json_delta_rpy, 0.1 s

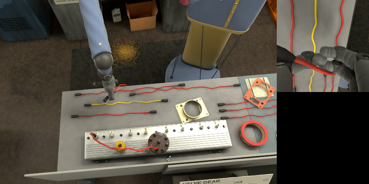R 741 -465 106, 0 0 -100, -90 -43 0, 0, tips 0 -3 155, 15 3 157, -15 2 158. Base. Camera 1197 -87 1350, -38 -17 -91, -35 94 -3

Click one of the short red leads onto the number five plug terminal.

{}
